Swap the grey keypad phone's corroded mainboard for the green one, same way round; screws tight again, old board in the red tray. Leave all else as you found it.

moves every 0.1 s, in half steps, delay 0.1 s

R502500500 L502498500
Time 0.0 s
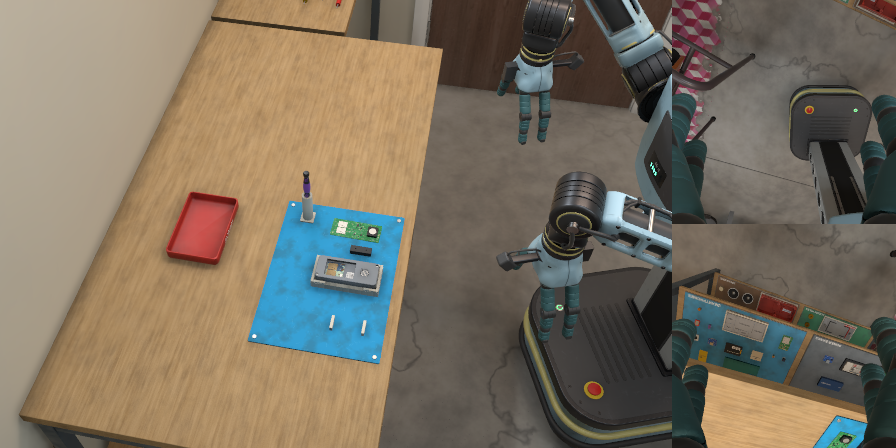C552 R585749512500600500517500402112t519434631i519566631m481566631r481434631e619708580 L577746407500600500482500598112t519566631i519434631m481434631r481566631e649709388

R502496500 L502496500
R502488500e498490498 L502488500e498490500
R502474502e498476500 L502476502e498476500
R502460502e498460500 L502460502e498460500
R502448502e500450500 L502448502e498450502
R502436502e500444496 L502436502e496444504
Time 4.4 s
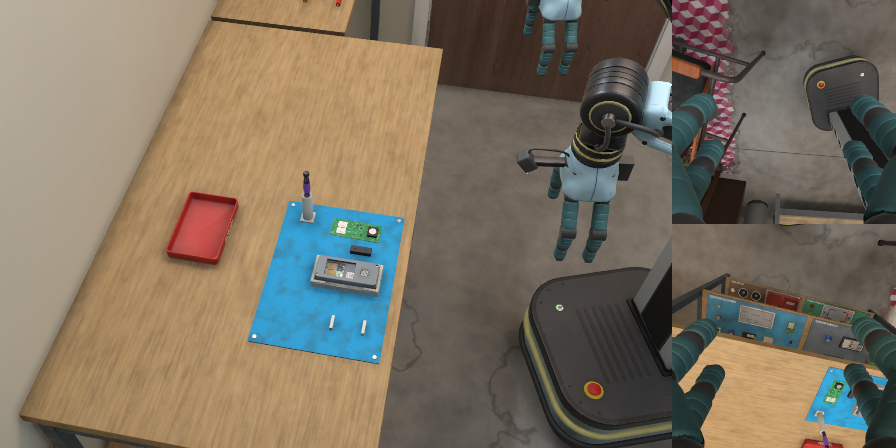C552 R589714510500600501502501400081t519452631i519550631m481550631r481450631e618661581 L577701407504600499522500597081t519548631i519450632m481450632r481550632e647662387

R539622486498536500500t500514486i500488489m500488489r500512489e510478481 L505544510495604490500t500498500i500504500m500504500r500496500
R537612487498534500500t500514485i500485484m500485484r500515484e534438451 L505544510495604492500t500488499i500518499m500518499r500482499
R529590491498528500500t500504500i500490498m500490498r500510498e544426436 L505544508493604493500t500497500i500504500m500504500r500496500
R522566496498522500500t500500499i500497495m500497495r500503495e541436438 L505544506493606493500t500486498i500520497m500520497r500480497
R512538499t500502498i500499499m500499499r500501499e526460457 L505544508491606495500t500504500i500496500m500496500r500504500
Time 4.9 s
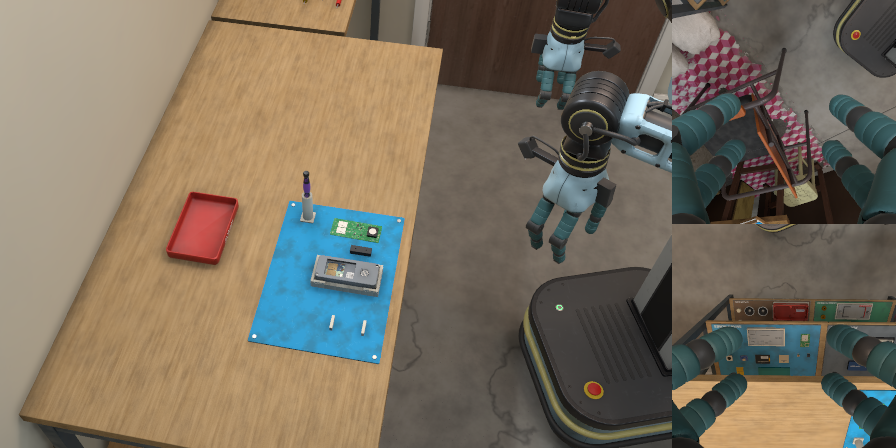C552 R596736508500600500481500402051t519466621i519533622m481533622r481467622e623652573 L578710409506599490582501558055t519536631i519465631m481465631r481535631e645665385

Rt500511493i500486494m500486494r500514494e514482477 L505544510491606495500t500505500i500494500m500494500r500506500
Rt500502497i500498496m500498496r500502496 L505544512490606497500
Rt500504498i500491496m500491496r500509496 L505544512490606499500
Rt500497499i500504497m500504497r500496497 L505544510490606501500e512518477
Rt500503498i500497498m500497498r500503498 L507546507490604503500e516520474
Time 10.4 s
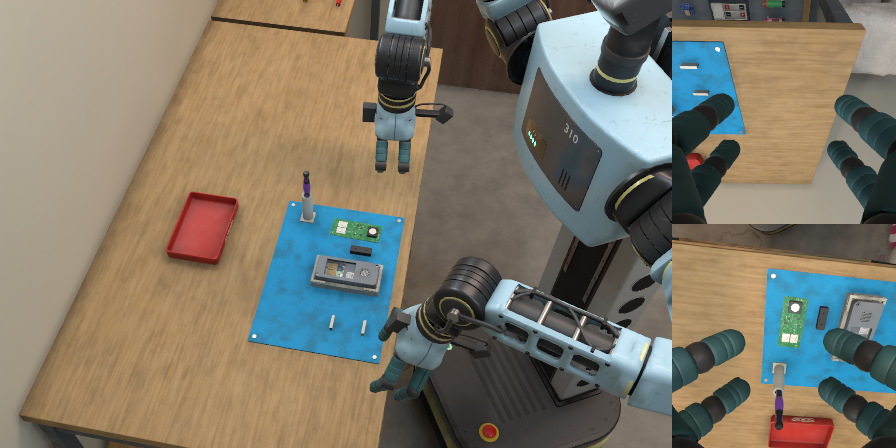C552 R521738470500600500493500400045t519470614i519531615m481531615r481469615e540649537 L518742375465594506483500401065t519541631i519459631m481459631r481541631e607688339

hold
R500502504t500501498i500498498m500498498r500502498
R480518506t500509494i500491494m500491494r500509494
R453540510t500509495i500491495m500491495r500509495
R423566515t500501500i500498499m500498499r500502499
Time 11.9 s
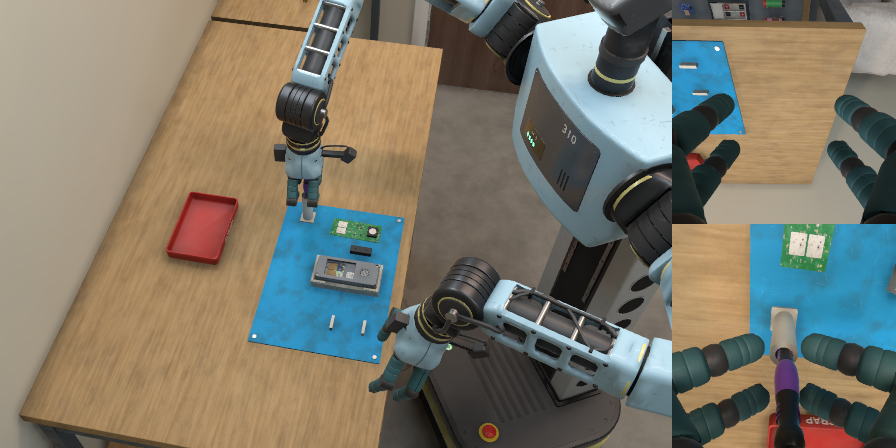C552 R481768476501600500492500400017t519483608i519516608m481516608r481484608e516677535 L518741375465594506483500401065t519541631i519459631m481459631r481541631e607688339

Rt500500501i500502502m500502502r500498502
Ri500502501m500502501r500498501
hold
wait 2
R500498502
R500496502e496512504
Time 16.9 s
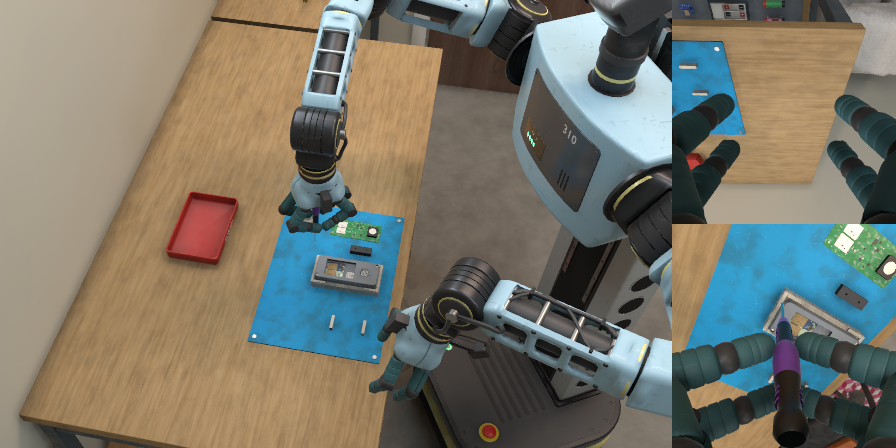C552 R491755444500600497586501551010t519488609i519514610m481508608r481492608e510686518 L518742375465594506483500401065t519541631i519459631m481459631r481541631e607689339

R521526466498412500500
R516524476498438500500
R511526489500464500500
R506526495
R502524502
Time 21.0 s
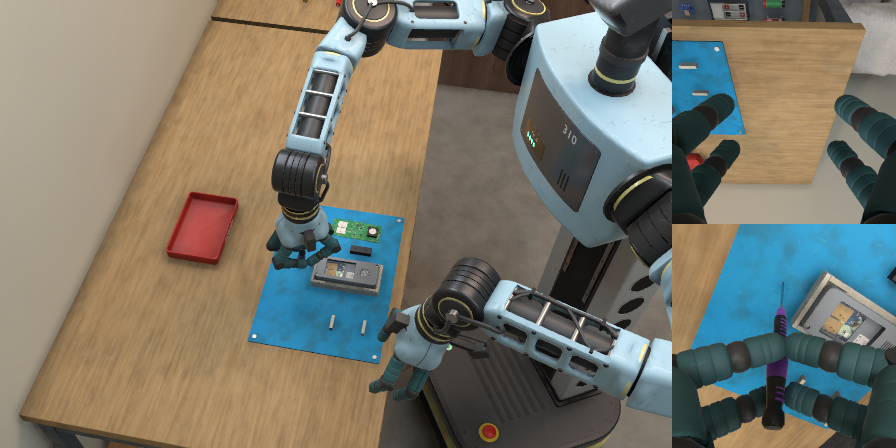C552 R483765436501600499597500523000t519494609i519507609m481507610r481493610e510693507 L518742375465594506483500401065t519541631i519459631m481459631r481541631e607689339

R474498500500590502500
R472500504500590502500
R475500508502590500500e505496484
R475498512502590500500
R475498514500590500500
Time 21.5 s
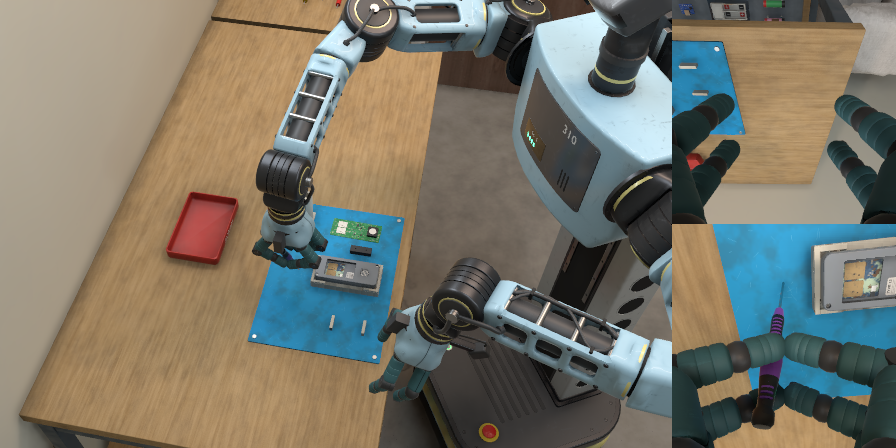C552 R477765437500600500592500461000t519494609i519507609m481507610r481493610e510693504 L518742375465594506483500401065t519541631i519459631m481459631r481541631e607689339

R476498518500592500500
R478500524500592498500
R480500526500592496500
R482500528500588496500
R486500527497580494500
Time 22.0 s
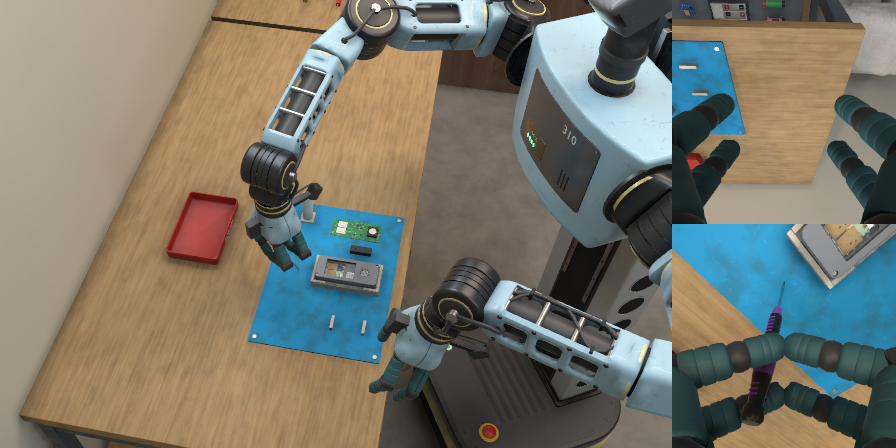C552 R472765440502600499551498414000t519494609i519507609m481507610r481493610e510692505 L518742375465594506483500402065t519541631i519459631m481459631r481541631e607689339

R490500527497572494500m500498498r500502498
R490502525497564492500
R492502521497554490500m500498499r500502499
R488506521497548486500
R486508521496542482500
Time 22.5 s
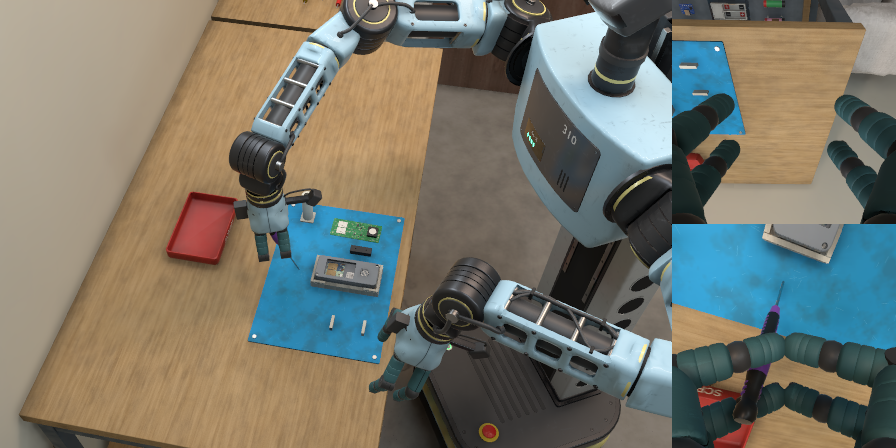C552 R470766445507600496509495401000t519494609i519507609m481507609r481493609e509693508 L518742375465594506483500401065t519541631i519459631m481459631r481541631e607689339

R486512521494538480500
R486512521494536478500
R488514523494536478500
R488514525494536480500
R490516525494536480500
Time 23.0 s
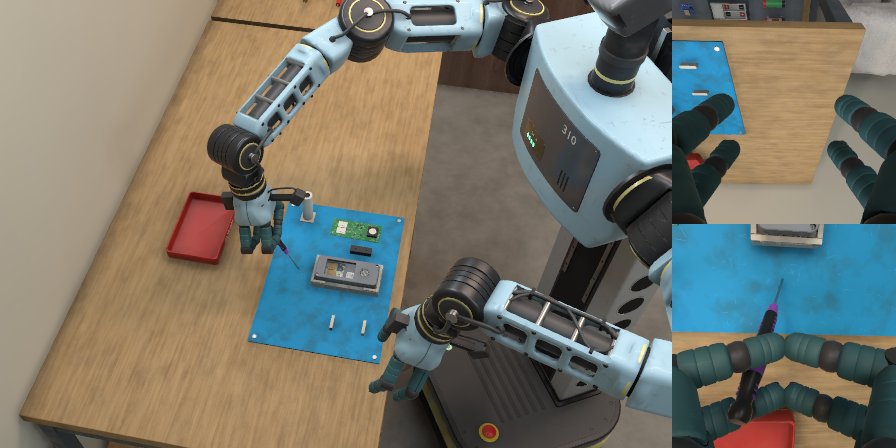C552 R467768449520597489482493402000t519494609i519507609m481507609r481493609e509698509 L518742375465594506483500401065t519541631i519459631m481459631r481541631e607689339

R490516525492534483500
R492518525492534481500
R492520527492532481500
R496522524492532481500
R496522524492530483500
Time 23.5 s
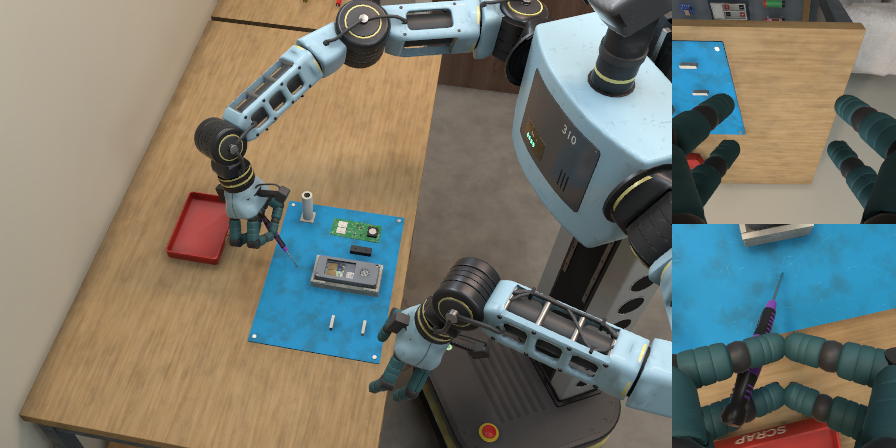C552 R465772453529593478458492409000t519494609i519507609m481507609r481493609e508703511 L518742375465594506483500401065t519541631i519459631m481459631r481541631e607689339

R498520522492528483500
R500520522492526483500
R502522520492524483500
R502522520492522483500
R504522518494522482500
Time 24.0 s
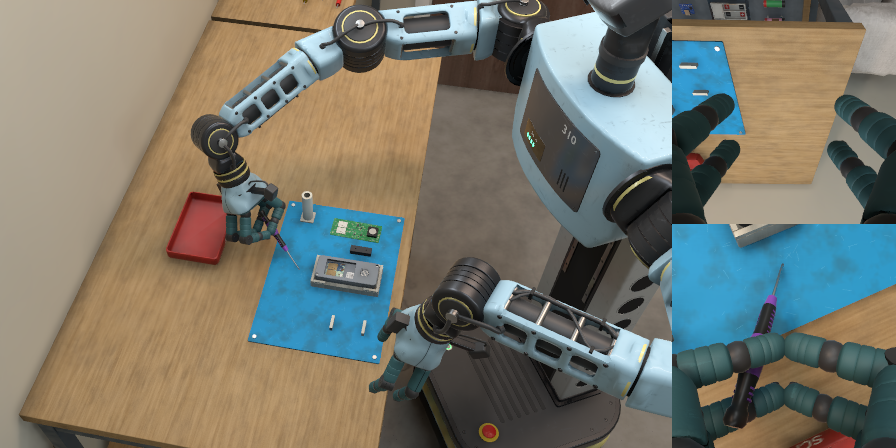C552 R465777457535588468442494419000t519494609i519507609m481507609r481493609e508708514 L518742375465594506483500401065t519541631i519459631m481459631r481541631e607689339

R505520516494520482500
R507518515495518484500
R505516514495516486500m500497499r500503499
R507514511495514488500
R505512510495512488500
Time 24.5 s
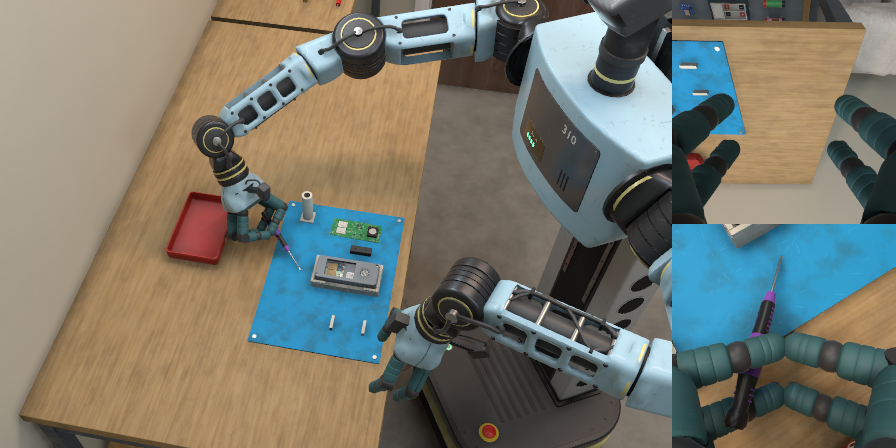C552 R465780459540582460432498427000t519494609i519507609m481506610r481494610e508713516 L518742375465594506483500401065t519541631i519459631m481459631r481541631e607689339

R507512509495510490500
R505510506495508492500m500497498r500504498
R505506506495506494500
R504504504
hold
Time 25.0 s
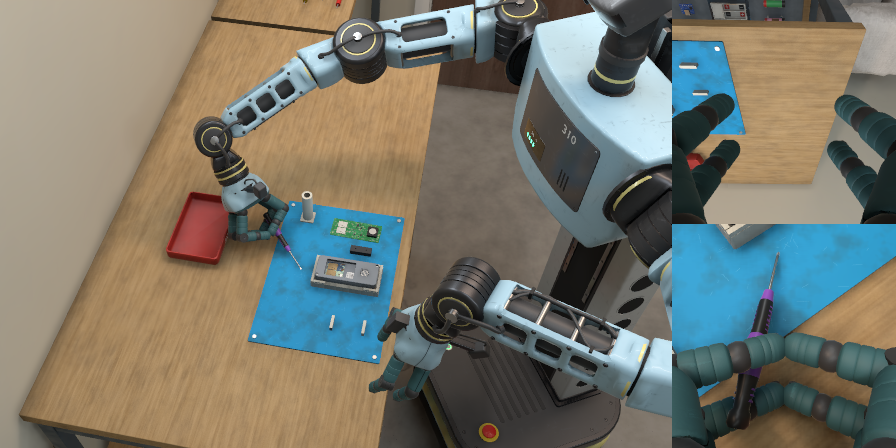C552 R466782460543578455428500431000t519494609i519507609m481506610r481494610e509716516 L518742375465594506483500401065t519541631i519459631m481459631r481541631e607689339

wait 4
R504498500
hold
hold
hold
Rt500499501i500501500m500499499r500501499
Rt500489504i500510504m500509503r500491503
Rt500482506i500520506m500521505r500479505
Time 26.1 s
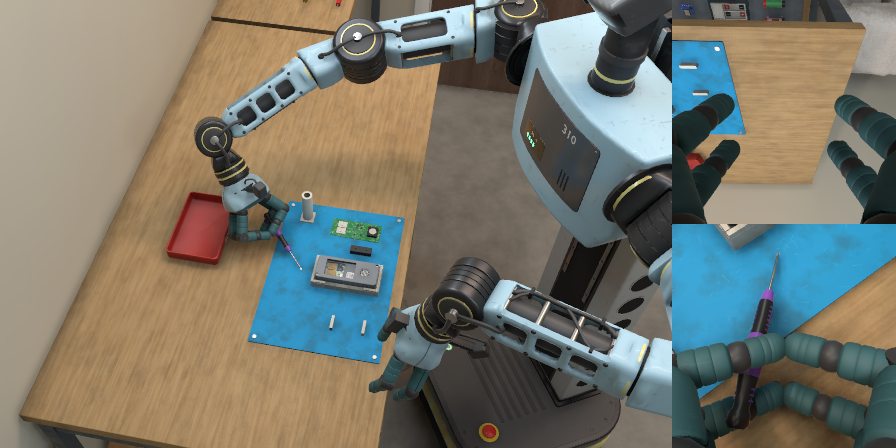C552 R466782460543578455427500431001t519493609i519509610m481508611r481492611e509716516 L518742375465594506483500401065t519541631i519459631m481459631r481541631e607689339

Rt500478506i500523505m500524505r500476504
Rt500479506i500517503r500480502
Rt500479504i500509501r500486499
Rt500483501r500491499
Rt500488500
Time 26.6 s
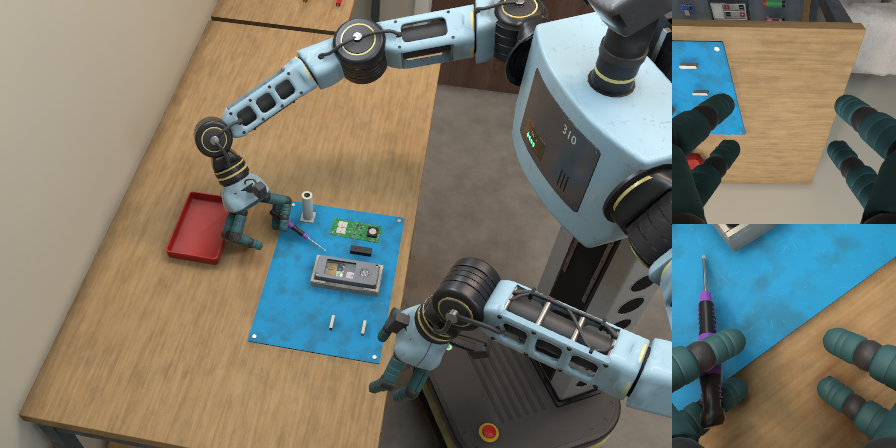C552 R466782460543578455427500431048t519467616i519531615m481531615r481468616e509716516 L518742375465594506483500401065t519541631i519459631m481459631r481541631e607689339

hold
Rm500501500
Rt500492499
Rm500501500
Rm500501500
Rt500493498
hold
Rr500494499
Rt500497499
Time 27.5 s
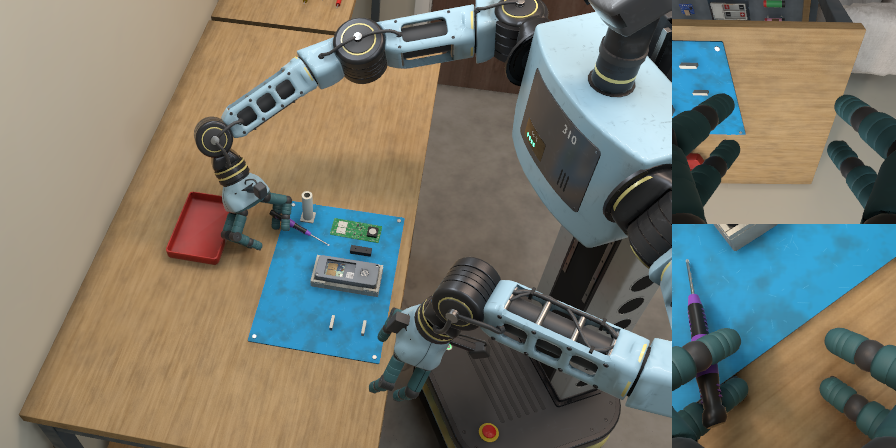C552 R466782460543578455427500431048t519467616i519532615m481532615r481468616e509716516 L518742375465594506483500401065t519541631i519459631m481459631r481541631e607689339

R504498500t500499500
R502496498t500500499m500501500
R501494494t500499500
R501494488t500499500r500496499
R500496482t500499500r500499500
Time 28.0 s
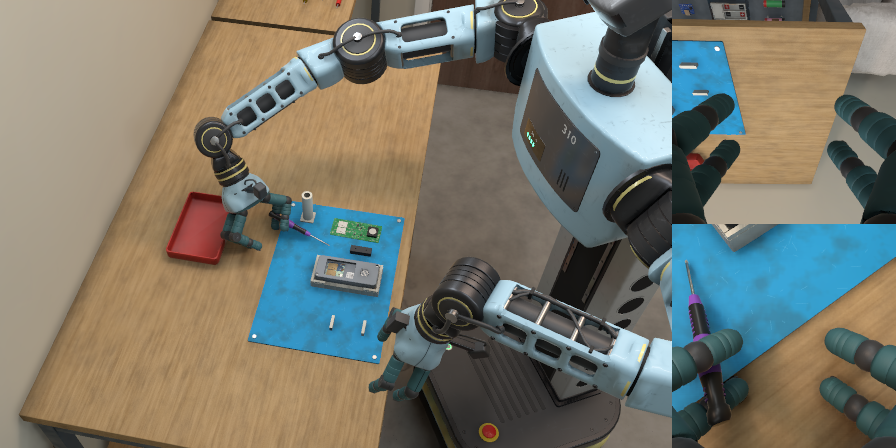C552 R466782459543578455428500431047t519468615i519532615m481532615r481468615e509716515 L518742375465594506483500401065t519541631i519459631m481459631r481541631e607689339

R500498476502500502500
R499498470505500506500m500501500r500499500
R499500468509500509500m500501500
R499500468511500511500m500501500
R499500468513500513500m500501500
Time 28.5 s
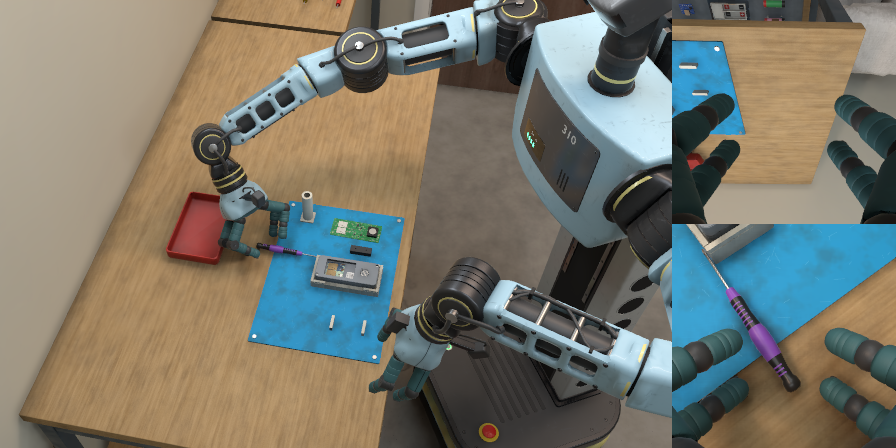C552 R465782454541581457428500431047t519468615i519532615m481532615r481468615e509716509 L518742375465594506483500401065t519541631i519459631m481459631r481541631e607689339

R500500474511500511500m500501500
R502500478509500507500t500493506i500508507m500508507r500492507
R503500486t500484515i500520516m500520516r500480516
R503498492502500502500t500476514i500524514m500523514r500477514
R506500495m500522510r500478510
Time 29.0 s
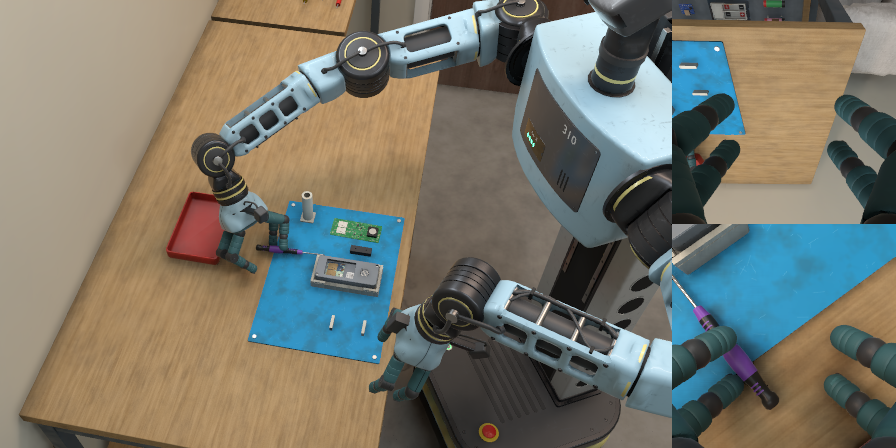C552 R464781449535586463428500431072t519456626i519544626m481539625r481463625e510714505 L518741375465594506483500402065t519541631i519459631m481459631r481541631e607689339

Rt500489502i500512502m500522503r500475504
R511510493t500495501i500506501m500514500r500467500
R514510495m500504500r500465497
R516510495m500499500r500464494
R518512494m500497500r500462491
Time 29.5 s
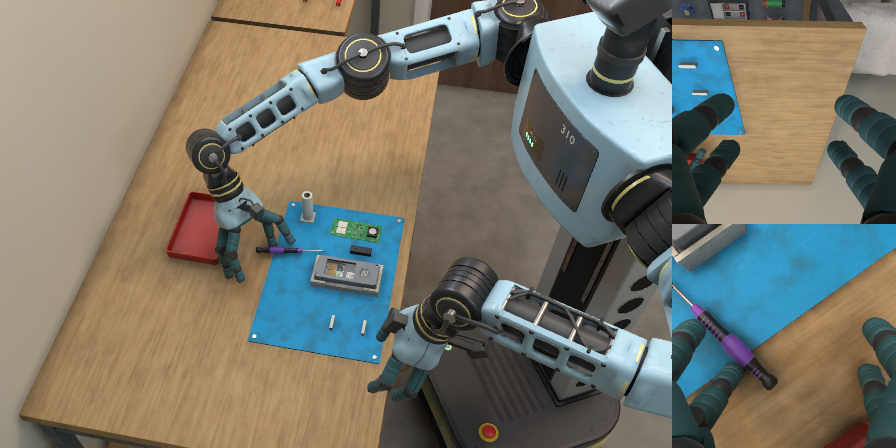C552 R462779449536587465429501430104t519440631i519560631m481563631r481461636e510713503 L517742375465594506483500402065t519541631i519459631m481459631r481541631e607689339

R520510494r500459488
R520508494m500499500r500456486
Rr500453483
R520506496r500450481
Rr500449478
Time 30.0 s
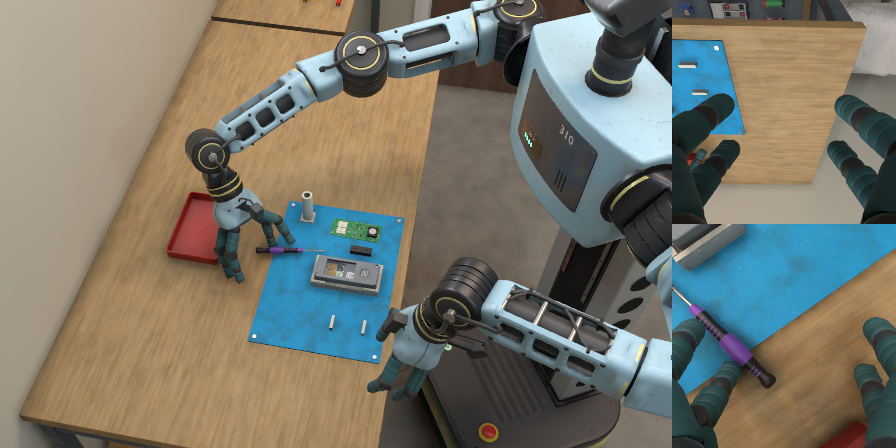C552 R462778449535587465429500429104t519440631i519560631m481560631r481457635e510712504 L517742375465594506483500401065t519541631i519459631m481459631r481541631e607689339

Rr500450477
R504498504r500504501
Rr500524512
Rr500527513
hold
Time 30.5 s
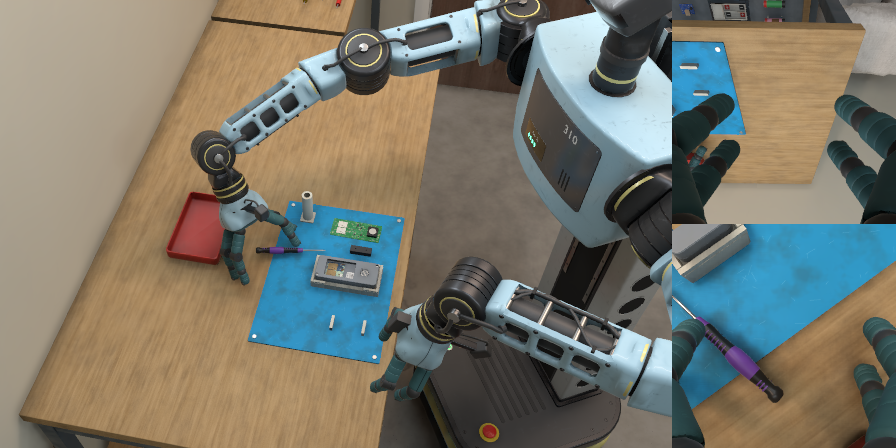C552 R464779448536586463428500431104t519440631i519560631m481560631r481428627e509713506 L518742375465594506483500401065t519541631i519459631m481459631r481541631e607689339

Rr500508503
Rr500504501
hold
hold
hold
Rt500498500i500502500m500502500r500499500
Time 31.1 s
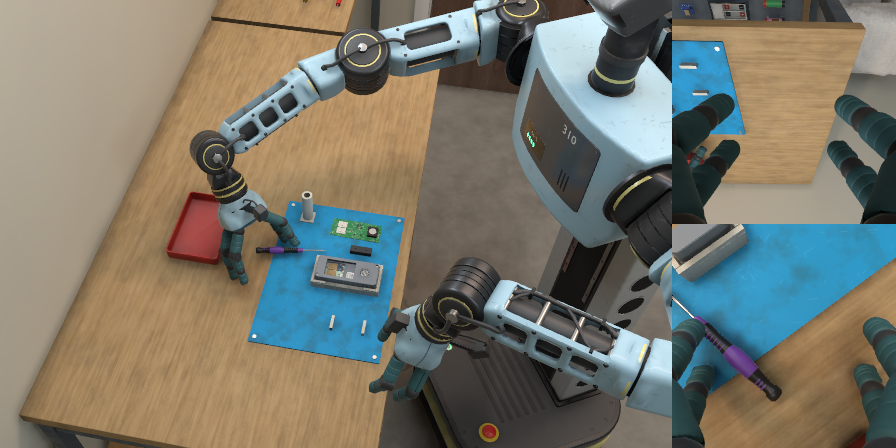C552 R464779448536586463428500431110t519437631i519563631m481563631r481438631e509713506 L518742375465594506483500401065t519541631i519459631m481459631r481541631e607689339

Rt500496500i500504500m500504500r500497500
Rt500495500i500505500m500505500r500495500
Rt500496500i500504500
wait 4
R506466497507482507500t500512500i500488500m500488500r500512500
R508436495514460517500
R507408493518434526500t500510500i500489500m500489500r500512500
R510404497519414530500t500510499i500490499m500490499r500511499
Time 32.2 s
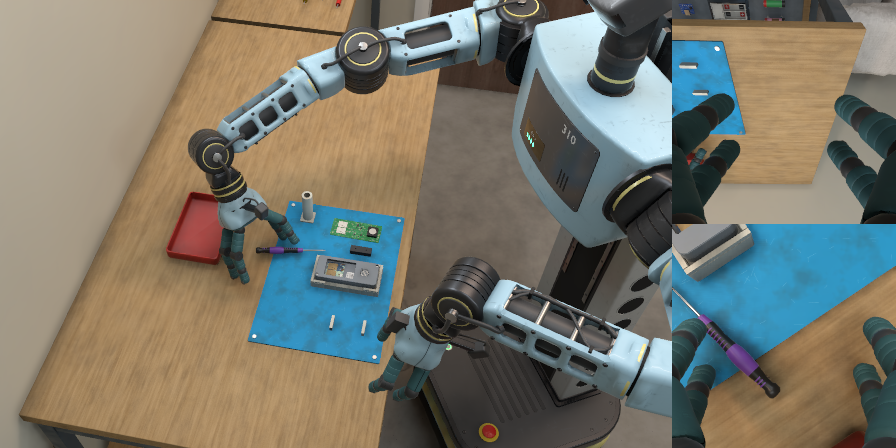C552 R464774448535589471436500423096t519445632i519556632m481556631r481444631e510708502 L518742375465594506483500401065t519541631i519459631m481459631r481541631e607689339

R506426501513396529500t500510500i500489500m500489500r500511500
R505456506508384523500t500511500i500489500m500489500r500512500
R505478508504376520500t500511500i500488500m500488500r500512500
R505490508502374518500t500511500i500489500m500489500r500512500
R505494510497372516500t500511500i500489500m500489500r500512500
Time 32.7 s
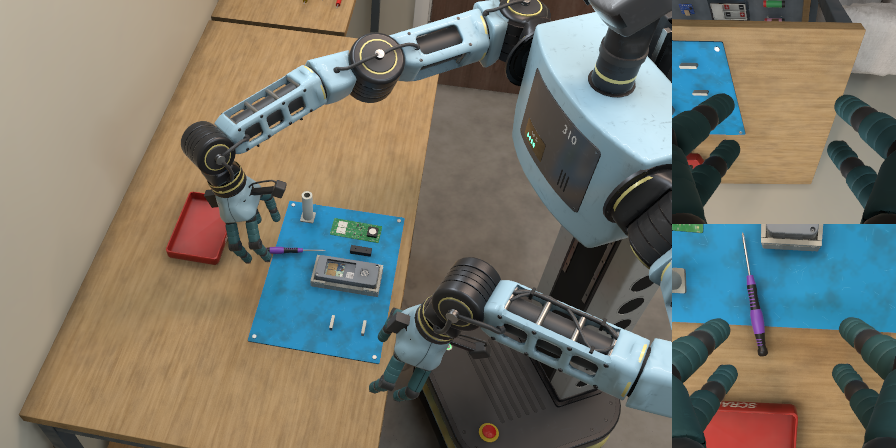C552 R464763448528596501505499400065t519460631i519541631m481541631r481460631e514704490 L518742375465594506483500401065t519541631i519459631m481459631r481541631e607689339

R505494514495372514500t500512500i500488500m500488500r500512500
R503496516491372513500t500512500i500488500m500488500r500511500e486452547
R503496516489374511500t500506500i500493500m500495500r500505500
R503498516485374509500t500504500i500494500m500494500r500505500
R501498516485374507500t500504499i500495499m500495499r500505499
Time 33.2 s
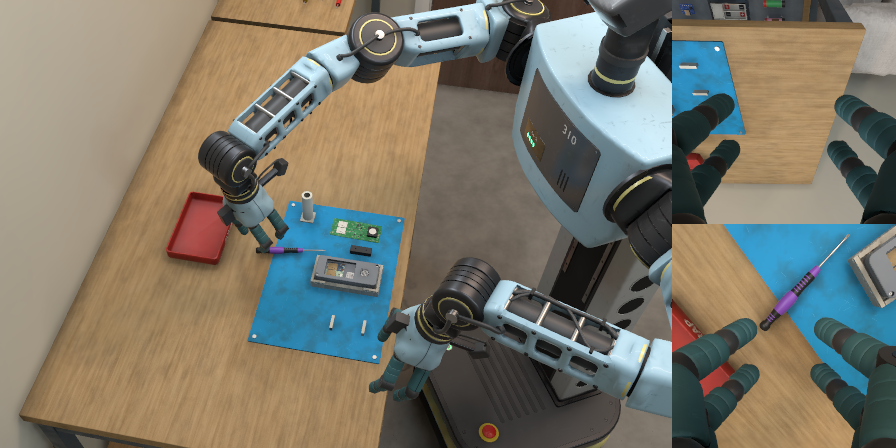C552 R464762451510599514581500441035t519475632i519527632m481527631r481474631e511695499 L518742375465594506483500402065t519541631i519459631m481459631r481541631e607689339

R501498516482372504500t500509498i500488497m500488497r500512497
R499498514482372502500t500500499i500499500m500498500r500501500
R501502514484372497500t500497501
R499502512484374495500t500496501i500504501m500504501
R499506512488378495500
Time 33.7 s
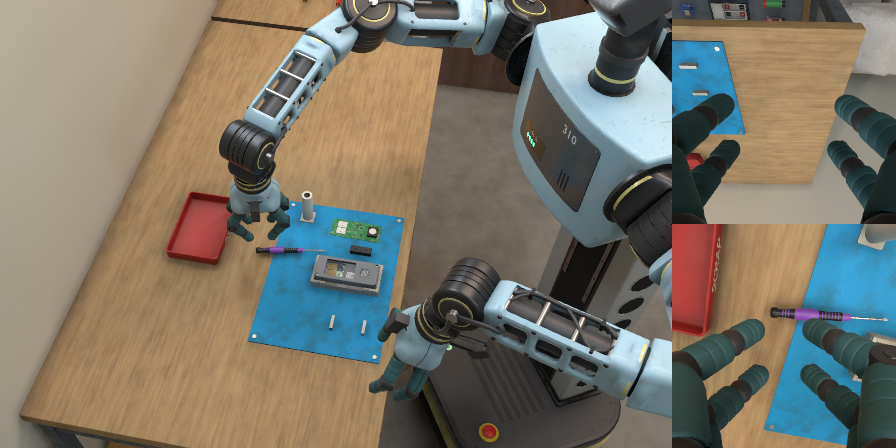C552 R463762453499600506596500526028t519478631i519522631m481521631r481479631e509692511 L518742375465594506483500402065t519541631i519459631m481459631r481541631e607689339

R499510512491382495500
R499514510494388497500r500499500
R501518508498392498500e498512504
R501522506498394500500
R502524504500400500500
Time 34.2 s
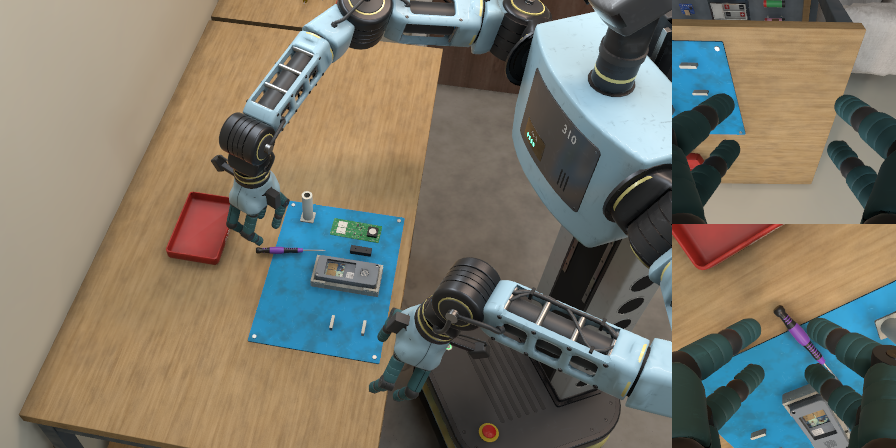C552 R463765455500600500548500588030t519477631i519523631m481523631r481477631e508695515 L518742375465594506483500401065t519541631i519459631m481459631r481541631e607689339

R502522502500416500500
R502516502500436500500
R502510502498460500500
hold
hold
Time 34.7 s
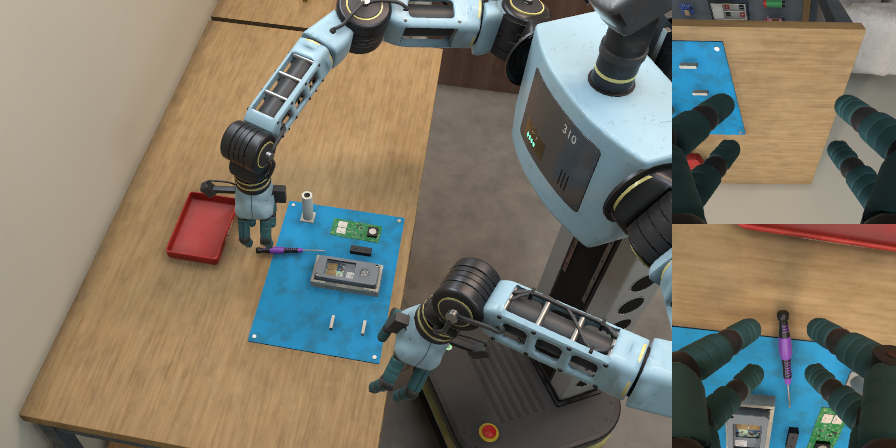C552 R463769455500600500501500600030t519477631i519523631m481523631r481477631e508697515 L518742375465594506483500401065t519541631i519459631m481459631r481541631e607688339

R502500502500498500500
hold
hold
R510518501t500501500i500499500m500499500r500501500
R518538500
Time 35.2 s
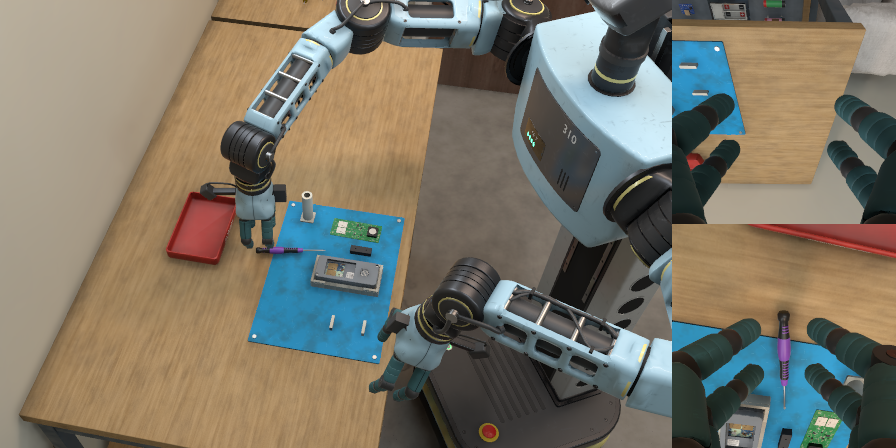C552 R463769455500600500499500600030t519477631i519523631m481523631r481477631e508698515 L518742375465594506483500401065t519541631i519459631m481459631r481541631e607688339

R520550502
R518550502
R510544501
R506538501
R504526502
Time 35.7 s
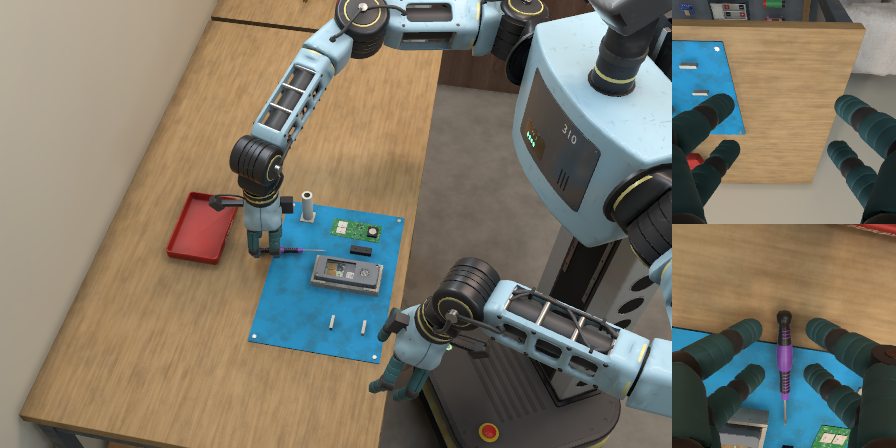C552 R466778454500600500499500600028t519478631i519522631m481522631r481478631e508702515 L518742375465594506483500401065t519541631i519459631m481459631r481541631e607688339

hold
hold
hold
hold
R500506502
R500512502
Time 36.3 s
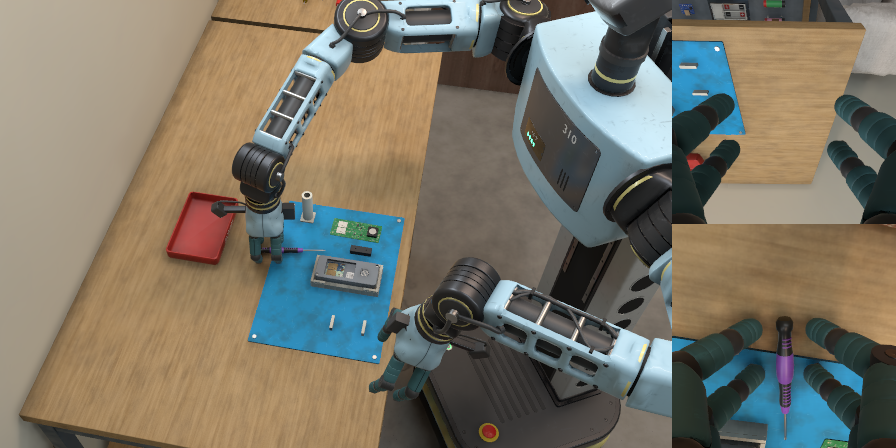C552 R466781454500600500499500600028t519478631i519522631m481522631r481478631e508703515 L518742375465594506483500401065t519541631i519459631m481459631r481541631e607688339

R502512502
hold
hold
Rt500505500i500495500m500496500r500504500
hold
